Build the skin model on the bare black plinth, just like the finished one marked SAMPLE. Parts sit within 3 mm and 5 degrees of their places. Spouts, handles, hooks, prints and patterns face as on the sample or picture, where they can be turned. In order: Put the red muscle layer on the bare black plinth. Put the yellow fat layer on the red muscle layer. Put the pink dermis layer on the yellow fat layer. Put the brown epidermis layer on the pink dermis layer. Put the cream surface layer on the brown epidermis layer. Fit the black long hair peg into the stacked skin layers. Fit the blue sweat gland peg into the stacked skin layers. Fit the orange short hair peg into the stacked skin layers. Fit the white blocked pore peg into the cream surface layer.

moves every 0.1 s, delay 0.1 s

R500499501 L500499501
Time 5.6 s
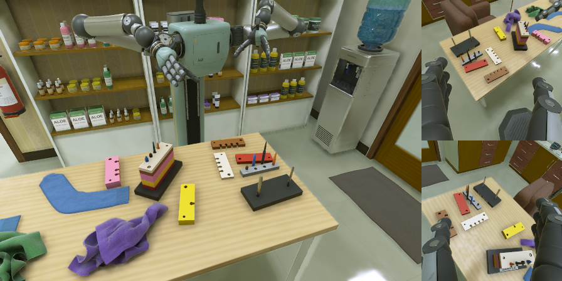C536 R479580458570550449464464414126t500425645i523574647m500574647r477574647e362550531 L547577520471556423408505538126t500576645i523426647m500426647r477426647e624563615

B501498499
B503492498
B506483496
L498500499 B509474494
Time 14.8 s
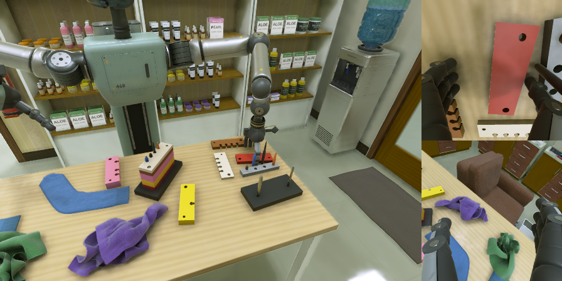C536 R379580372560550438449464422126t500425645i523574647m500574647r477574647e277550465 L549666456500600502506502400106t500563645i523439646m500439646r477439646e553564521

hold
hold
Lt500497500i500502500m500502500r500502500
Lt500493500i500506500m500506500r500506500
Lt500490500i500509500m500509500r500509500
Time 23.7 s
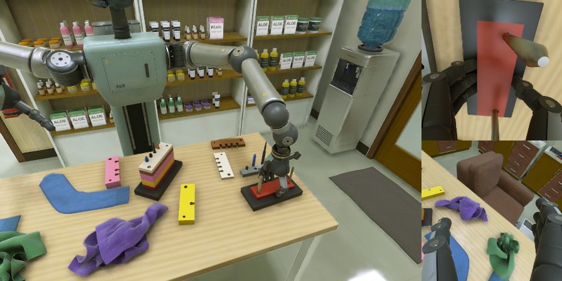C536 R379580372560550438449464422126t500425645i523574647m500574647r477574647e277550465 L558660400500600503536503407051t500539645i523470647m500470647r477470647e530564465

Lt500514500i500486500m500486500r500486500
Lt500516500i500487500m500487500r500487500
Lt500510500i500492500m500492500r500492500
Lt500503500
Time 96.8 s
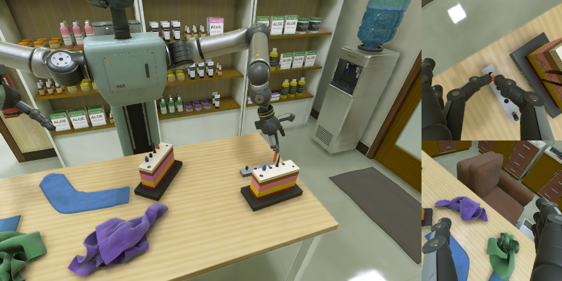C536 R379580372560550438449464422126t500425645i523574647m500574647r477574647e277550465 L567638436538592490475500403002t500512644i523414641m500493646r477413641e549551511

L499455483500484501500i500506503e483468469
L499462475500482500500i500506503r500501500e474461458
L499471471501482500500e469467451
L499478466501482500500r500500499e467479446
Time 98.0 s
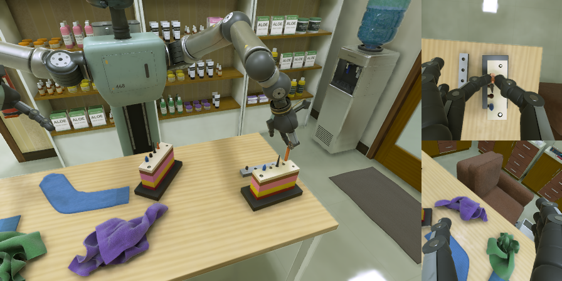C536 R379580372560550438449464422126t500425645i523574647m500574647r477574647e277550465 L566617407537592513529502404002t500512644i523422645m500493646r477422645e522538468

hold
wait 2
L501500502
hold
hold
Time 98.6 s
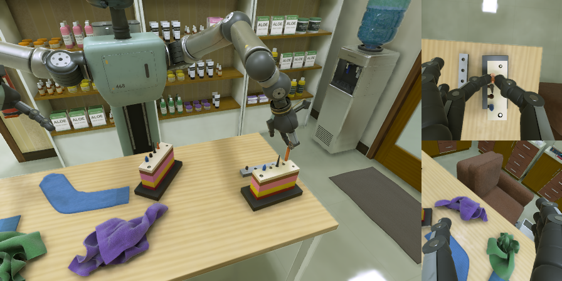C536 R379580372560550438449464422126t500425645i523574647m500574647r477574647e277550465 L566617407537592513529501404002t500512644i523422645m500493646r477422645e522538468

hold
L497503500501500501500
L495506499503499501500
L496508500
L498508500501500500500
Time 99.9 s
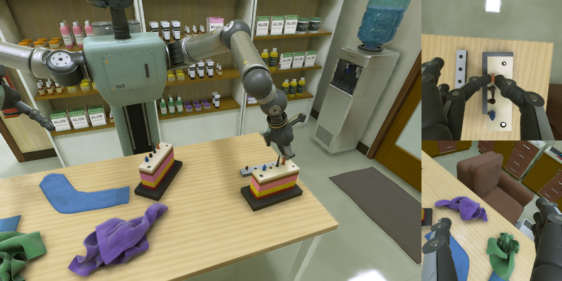C536 R379580371560550438449464422126t500425645i523574647m500574647r477574647e277550465 L565630407537592516530505405002t500512644i523422645m500493646r477422645e523546464

L500513502
L500508501
L500503501e497500497
hold
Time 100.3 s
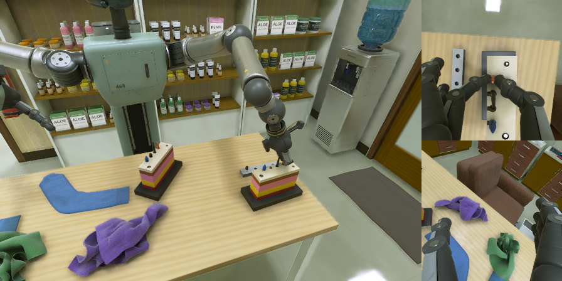C536 R379580372560550438449464422126t500425645i523574647m500574647r477574647e277550465 L565635407536592516530505405002t500512644i523422645m500493646r477422645e523547464

hold
hold
Lt500494497m500509496
Lt500498499m500503499
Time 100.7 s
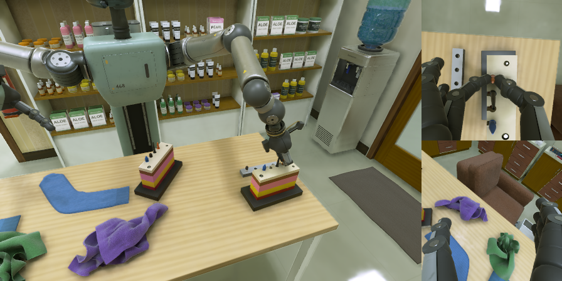C536 R379580372560550438449464422126t500425645i523574647m500574647r477574647e277550465 L565635407537592516530505405002t500512644i523422645m500493646r477422645e523547464

Lt500501500m500499500
hold
Lt500501500
Lt500501500m500500499
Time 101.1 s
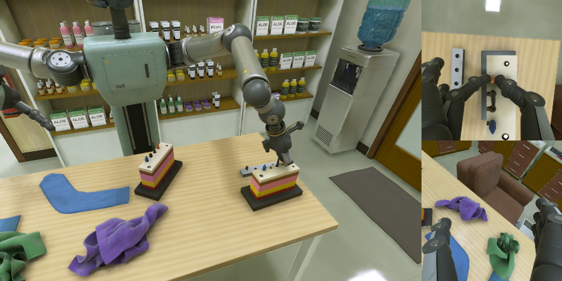C536 R379580372560550438449464422126t500425645i523574647m500574647r477574647e277550465 L565635407537592516530505405005t500514645i523422645m500491647r477422645e523547464

Lt500503500m500497500
Lt500508500i500492496m500491500r500492496
Lt500511500i500484491m500488500r500486492
Lt500512500i500483490m500487500r500483490
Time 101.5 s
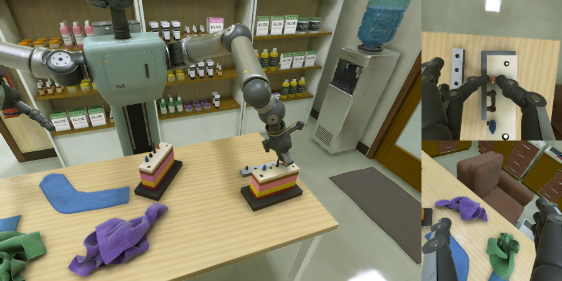C536 R379580372560550438449464422126t500425645i523574647m500574647r477574647e277550465 L565635407537592516530505405014t500518645i523418643m500486647r477418643e523547464

Lt500512500i500485490m500490500r500487491
Lt500510500i500490493r500489492
Lt500508500i500493495r500492494
Lt500506500
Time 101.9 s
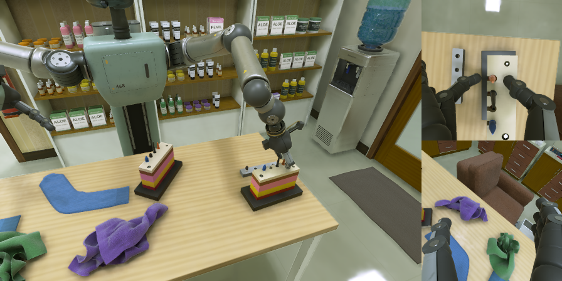C536 R379580372560550438449464422126t500425645i523574647m500574647r477574647e277550465 L565635407537592516530505405038t500530645i523400632m500475647r477402633e523547464

L500499502r500498498
L500492502t500502500i500498498r500499499
L499482502t500498500
L495469504499501501500t500495500r500497497
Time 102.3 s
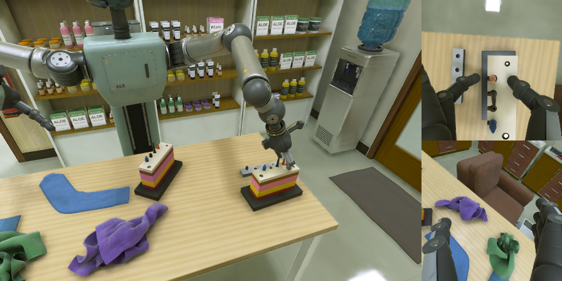C536 R379580371560550438449464422126t500425645i523574647m500574647r477574647e277550465 L565633407537592516530505405042t500534645i523399631m500474647r477400631e522545465

L490462509499502503500t500494500
L480468516498504506500e505472525
L470484523497506508500e511473535
L467502527497507509500e519485539
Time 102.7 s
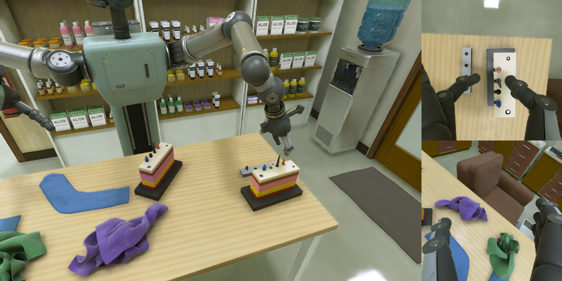C536 R379580371560550438449464422126t500425645i523574647m500574647r477574647e277550465 L558620411532594512525504403037t500529645i523399631m500474647r477399631e525533476

L467517526497508510500e523499536
L472527522497507509500
L477531518497505508500
L481533514498504506500
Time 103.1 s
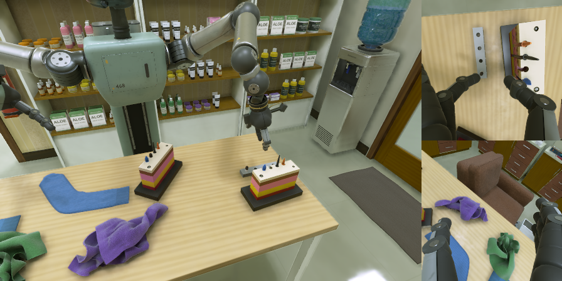C536 R379580372560550438449464422126t500425645i523574647m500574647r477574647e277550465 L545628422520598505514502401037t500528645i523399631m500474647r477399631e535535489

L485534511498503505500
L489533509499502504500
L493532507499501502500
L496531504499501501500
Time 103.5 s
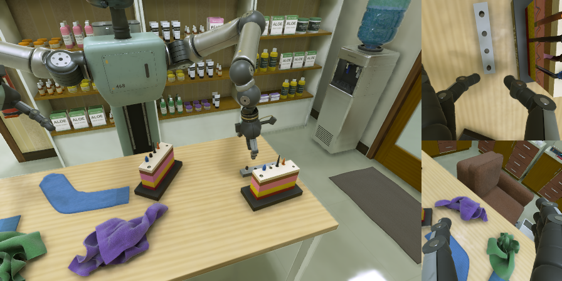C536 R379580372560550438449464422126t500425645i523574647m500574647r477574647e277550465 L539643426514599502510501401036t500528645i523399631m500474647r477399631e540543491

L497528503e507521496
L498522502500500501500
L500515501
L500507501
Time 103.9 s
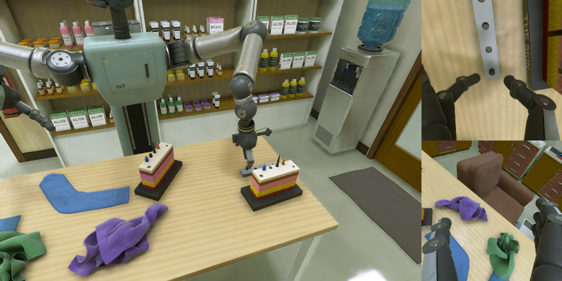C536 R379580372560550438449464422126t500425645i523574647m500574647r477574647e277550465 L537654427513599502510501400036t500528645i523399631m500474647r477399631e542550490

hold
hold
hold
L500505501t500499500i500498498m500502500r500498498
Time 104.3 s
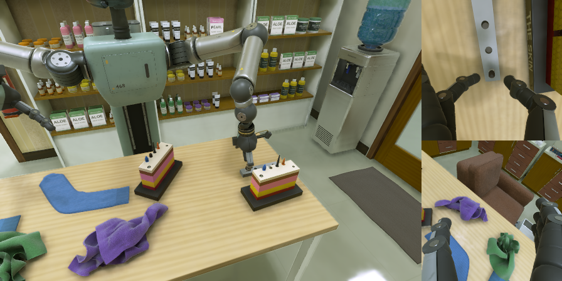C536 R379580372560550438449464422126t500425645i523574647m500574647r477574647e277550465 L537655427513599502509501400036t500528645i523399631m500474647r477399631e542550490

L500510501500501500500t500496500m500505500e503511498
L500511502e504514499
L500509502t500496500m500505500e503512499
L500505501t500496500m500505500
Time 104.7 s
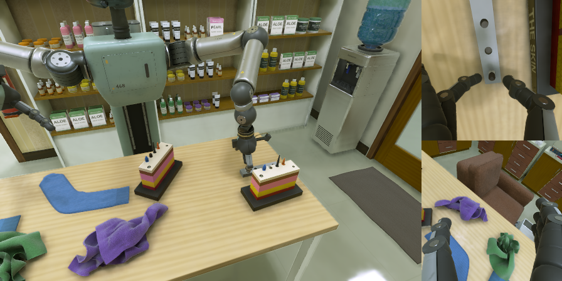C536 R379581372560550438449464422126t500425645i523574647m500574647r477574647e277550465 L537659427513599502509501400029t500525645i523400631m500478647r477400632e544555489

Lt500496500m500505500
Lt500496500m500505500
Lt500496500m500505500
Lt500496500m500505500
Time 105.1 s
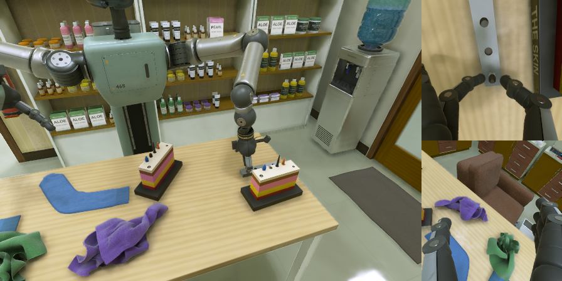C536 R379580372560550438449464422126t500425645i523574647m500574647r477574647e277550465 L537660427513599502509501400020t500521645i523400631m500484647r477400632e544555489

Lt500496500m500505500
Lt500496500m500505500
Lt500496500m500505500
Lt500496500m500505500
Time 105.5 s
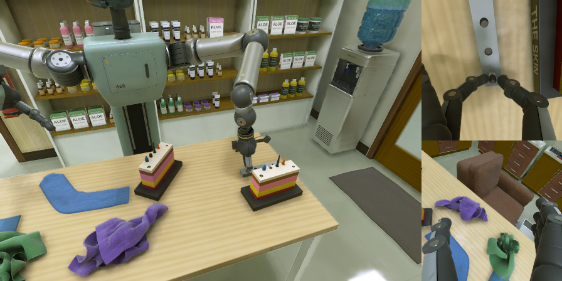C536 R379580372560550438449464422126t500425645i523574647m500574647r477574647e277550465 L537660427513599502509501400010t500517645i523400631m500489647r477400632e544555489

Lt500499500m500503499
Lt500497498i500499499m500507496r500498498
Lt500494497i500502502m500512494r500502501
Lt500492497i500506505m500513494r500505504
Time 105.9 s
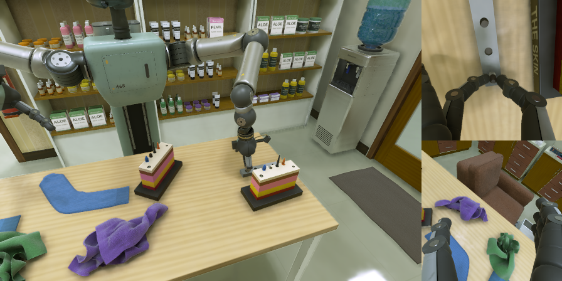C536 R379580372560550438449464422126t500425645i523574647m500574647r477574647e277550465 L537660427513599502509501400008t500516645i523400632m500491646r477401632e544555489

Li500507505r500506505
L500497501i500507505r500504503
L500489501i500505504r500503502
L500478501i500507504
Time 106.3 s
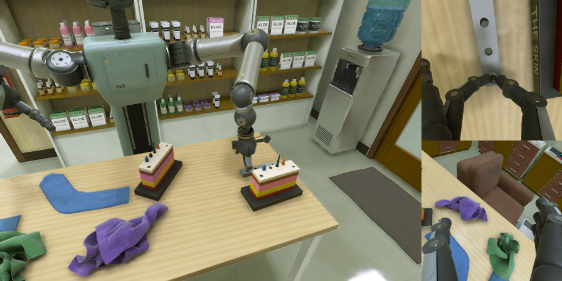C536 R379580372560550438449464422126t500425645i523574647m500574647r477574647e277550465 L537659427513599502509501400006t500516644i523408638m500491646r477409638e544554490

L501464499r500502501
L503453496500499500500r500503502
L507449490500497500500i500505503r500504502
L511453483500495500500i500506503r500504502e484473489
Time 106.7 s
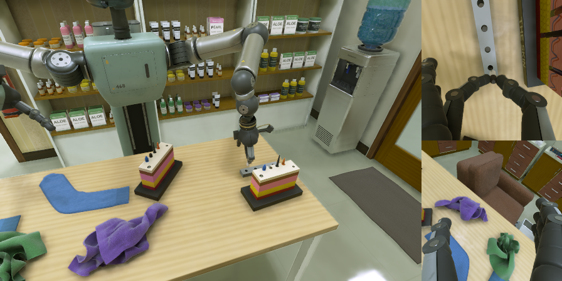C536 R379580372560550438449464422126t500425645i523574647m500574647r477574647e277550465 L538643425513599502510500400006t500516644i523415642m500491646r477412640e542546492

L518460472500493500500e477473477
L523470465500491500500i500503501r500504502e475485466
L524479464500490500500i500503501r500504502
L521487468500491499500
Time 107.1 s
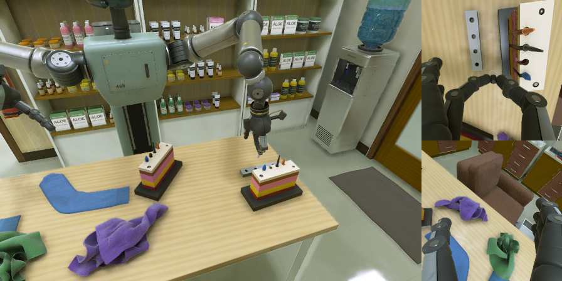C536 R379580372560550438449464422126t500425645i523574647m500574647r477574647e277550465 L547627412512599503521500402006t500515644i523420644m500491646r477416643e532539480

L516494477500494499500r500504502
L510499486499497499500
L505501494499498499500
hold
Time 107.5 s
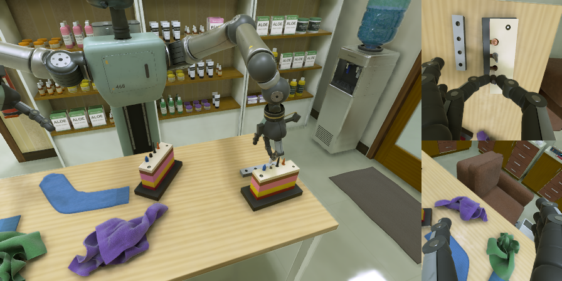C536 R379581371560550438449464422126t500425645i523574647m500574647r477574647e277550465 L552625402513599504529500404006t500515644i523422645m500491646r477420645e526541471

hold
hold
L501504501500500501500
L502508501
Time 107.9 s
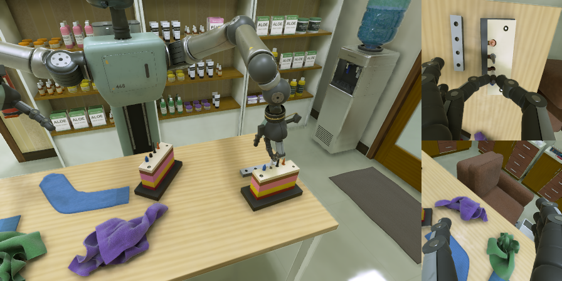C536 R379580372560550438449464422126t500425645i523574647m500574647r477574647e277550465 L552625402513599504530500404006t500515644i523422645m500491646r477421645e526542471

L502509502500500501500
L501508502
L500506502
L499506501
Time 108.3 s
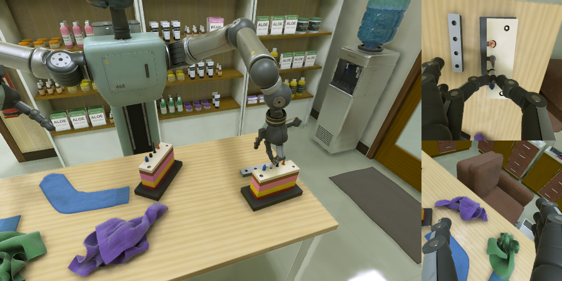C536 R379580371560550438449464422126t500425645i523574647m500574647r477574647e277550465 L553629402511599504530501405006t500515644i523422645m500491646r477421645e527544470

L499509501
L500512502
L501511502
L501507501
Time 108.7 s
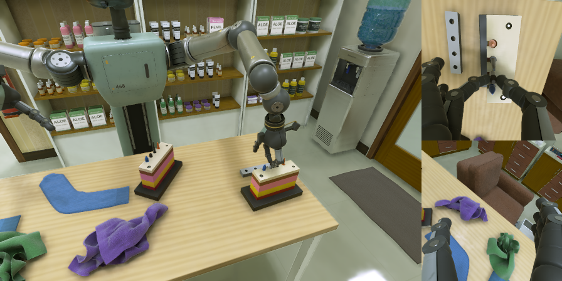C536 R379580371560550438449464422126t500425645i523574647m500574647r477574647e277550465 L553634402511599504530501404006t500515644i523422645m500491646r477421645e528546470

L500503501
hold
hold
hold
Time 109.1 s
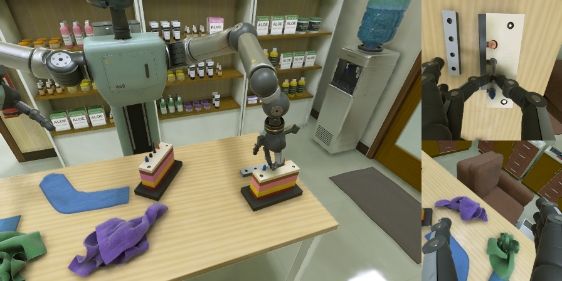C536 R379580372560550438449464422126t500425645i523574647m500574647r477574647e277550465 L553635402512599504530500405006t500515644i523422645m500491646r477421645e529547470

Lt500496499m500506498
Lt500499500m500501500
Lt500501500m500499500
hold
Lt500501499m500500499
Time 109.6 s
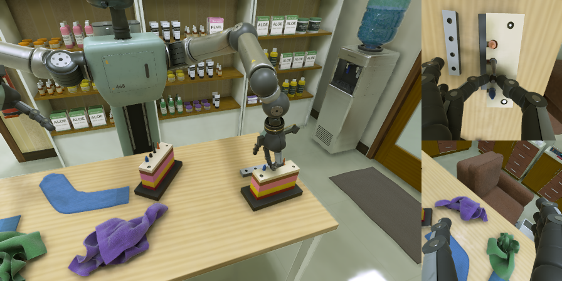C536 R379580372560550438449464422126t500425645i523574647m500574647r477574647e277550465 L553635402511599504530500405010t500517645i523422645m500489647r477421645e529547470

Lt500502500m500499500
Lt500506500i500498499m500495500r500498499
Lt500509501i500488494m500489500r500488493
Lt500512500i500486492m500486500r500486492
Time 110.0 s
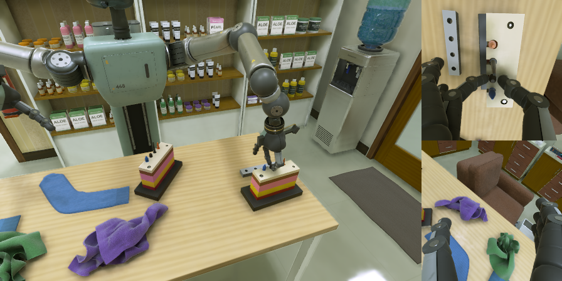C536 R379580372560550438449464422126t500425645i523574647m500574647r477574647e277550465 L553635402511599504530500405018t500521645i523419644m500485647r477418643e529547470

Lt500511500i500486492m500487500r500487492
Lt500507500i500487491r500488491
Lt500503500i500489492r500490492
Lt500499500i500493494
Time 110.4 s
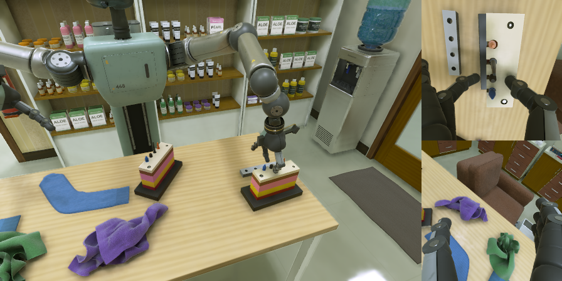C536 R379580372560550438449464422126t500425645i523574647m500574647r477574647e277550465 L553635402511599504530500405040t500531645i523402633m500473647r477402633e529547470

Lt500499500
L500494502i500499499r500498498
L499485503
L496473506
